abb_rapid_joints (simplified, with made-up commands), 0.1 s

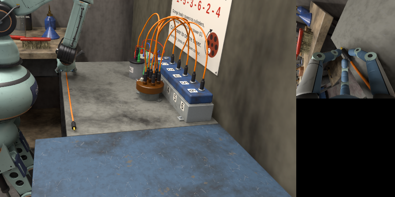R joints -16 52 142 116 61 -20, 243 281 17, 0 82 -57, 1 -57 -82, 22, tips 0 -20 147, 17 7 146, -17 7 145. Torso joints 322. Base. Camera 192 -1217 552, 30 86 -42, 95 -29 8
MoveAbsJ [-16.0,51.9,142.2,116.5,60.9,-20.1], v10, fine, tool0;
g_MoveTo 22.2;
Set_thumb [0.0,-20.4,146.6];
Set_index [16.8,7.0,145.5];
Set_middle [-17.3,7.0,145.3];
Set_torso [322.1];
Set_base [0.0,0.0,0.0];

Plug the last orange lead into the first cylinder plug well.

MoveAbsJ [-16.3,51.9,142.0,116.7,60.4,-19.8], v20, fine, tool0;
g_MoveTo 16.8;
Set_thumb [0.0,-15.4,146.6];
Set_index [13.8,8.1,146.5];
Set_middle [-14.3,8.1,146.3];
Set_base [0.0,0.1,0.0];
